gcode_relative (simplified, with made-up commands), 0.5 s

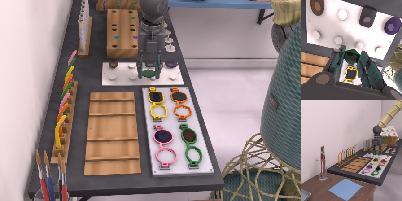R 582 -139 57, 0 0 -100, -100 5 0, 43. Camera 695 738 640, -11 -77 -63, -99 9 6

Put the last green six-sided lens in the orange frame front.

G91 G1 X-61.4 Y105.5 Z0.2 A0.0 B0.1 C1.8 S39.1
